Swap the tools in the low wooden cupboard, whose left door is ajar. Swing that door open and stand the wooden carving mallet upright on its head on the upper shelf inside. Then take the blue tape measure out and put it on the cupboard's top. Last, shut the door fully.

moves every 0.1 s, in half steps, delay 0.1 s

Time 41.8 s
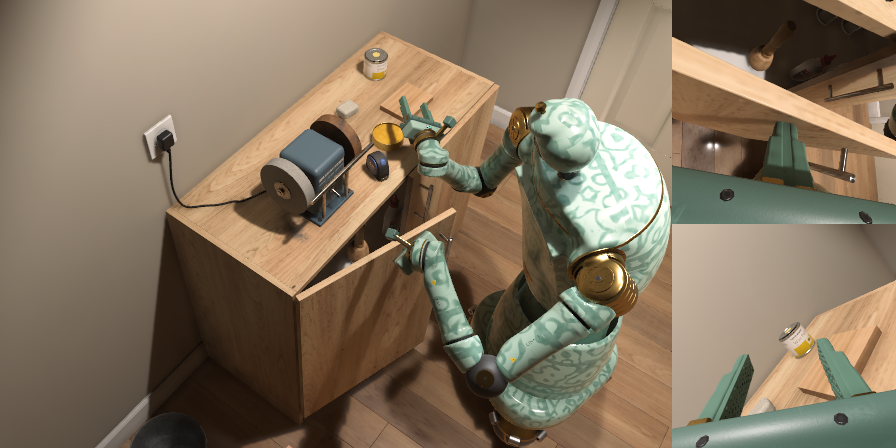C552 R562812607482493598585548519064e617864581 L554849509491576565573461556000e590833411

L460498551503496504500
L464500540501496504500
L471498531501496504500
L475498522503496504500
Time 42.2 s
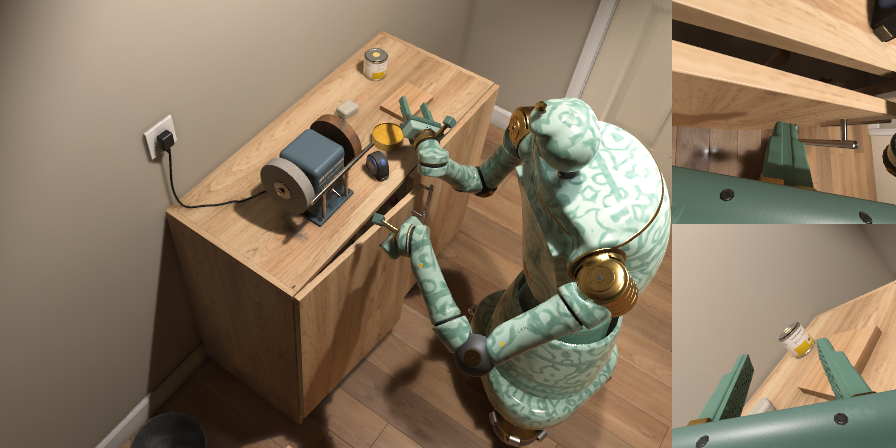C552 R562812607482493598585548519064e617864581 L546848520488575565572462557000e586833423

L481500517
L484500515500498502500
L484498515
L484498515500498502500
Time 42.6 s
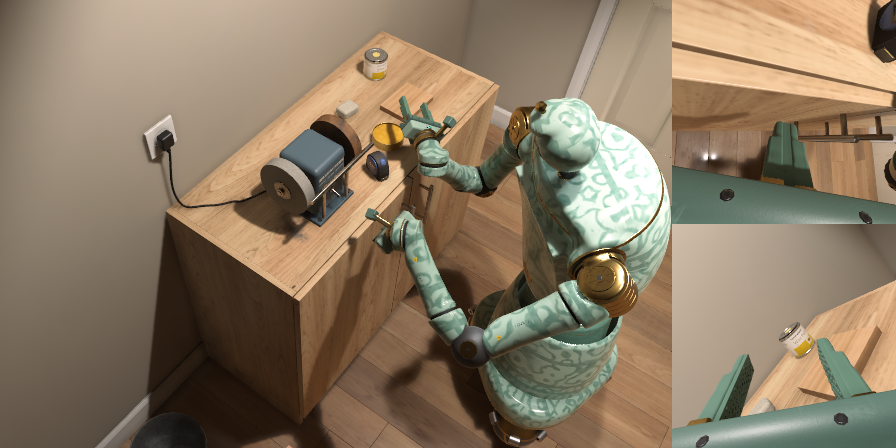C552 R562812607482493598585548519064e617864581 L541848524486574566572462558000e584833428

L486498512500496502500
L488498512
L493498509
hold
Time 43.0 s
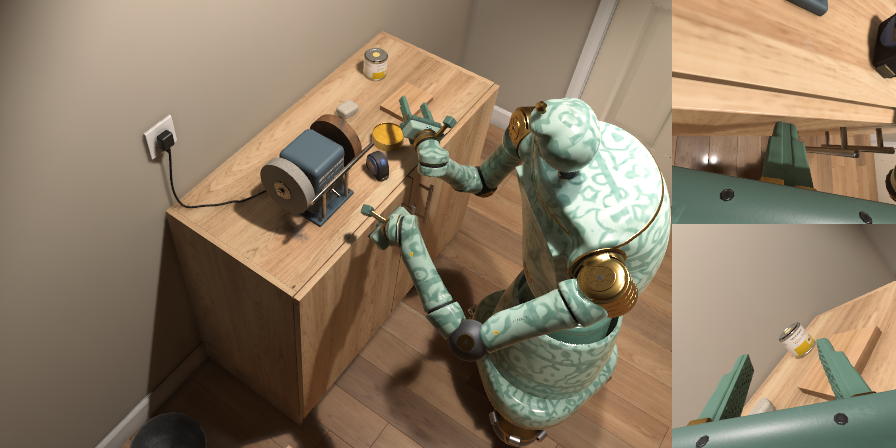C552 R562812607482493598585548519064e617864581 L539848527484574565571463559000e583832432

hold
L518494489
L538488475
L554476461
L559464456
